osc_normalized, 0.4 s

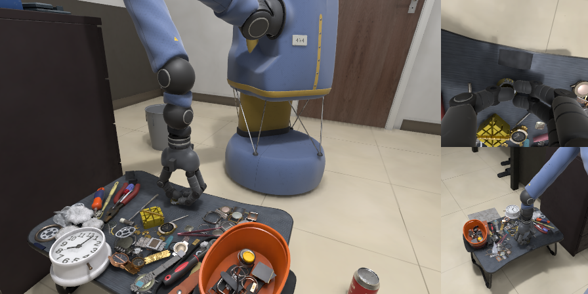R 479 -643 268, 1 0 -100, 64 77 1, 0, tips 0 -11 158, 15 8 159, -15 8 160. Camera 1090 -769 717, -85 34 -40, 36 93 3

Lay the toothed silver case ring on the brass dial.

[-0.004, 0.000, -0.016, 0.000, 0.000, 0.000, 1.00, 0.000, 0.000, 0.000, 0.000, 0.000, 0.000, 0.000, 0.000, 0.000]
